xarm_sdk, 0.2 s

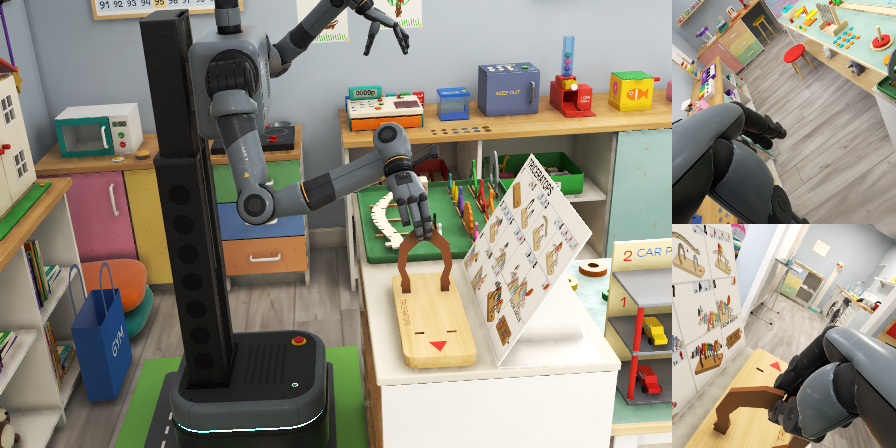R 488 -521 152, 19 -27 -94, 1 -96 28, 0, tips 17 38 123, 24 54 125, 6 54 124, -14 42 57. L 467 387 358, 0 0 -100, -100 0 0, 96, tips 17 13 122, 29 -106 123, 6 -107 125, -18 -107 121. Base. Camera 344 -1961 814, -2 92 -40, 100 0 -6
right.set_servo_cartesian([487.5, -520.9, 152.4, 163.6, -10.3, 3.5])
right.set_gripper_position(0)
right.move_thumb(16.9, 37.7, 123.1)
right.move_index(24.1, 53.9, 125.2)
right.move_middle(5.6, 54.1, 124.2)
right.move_ring(-13.5, 42.5, 56.6)
left.set_servo_cartesian([466.6, 386.6, 357.7, 180.0, -0.1, -90.0])
left.set_gripper_position(850)
left.move_thumb(16.9, 12.7, 121.9)
left.move_index(29.1, -106.0, 123.5)
left.move_middle(5.6, -107.0, 124.6)
left.move_ring(-18.0, -107.0, 121.0)
base.move(0.0, 0.0, 0.0)

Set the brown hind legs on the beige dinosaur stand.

right.set_servo_cartesian([487.4, -523.5, 152.4, 164.3, -10.4, 3.4])
right.move_thumb(21.5, 65.8, 110.1)
right.move_index(23.1, 36.0, 117.2)
right.move_middle(5.6, 42.1, 117.2)
right.move_ring(-13.4, 42.5, 56.6)
left.set_servo_cartesian([466.7, 386.7, 357.6, 180.0, -0.1, -90.0])
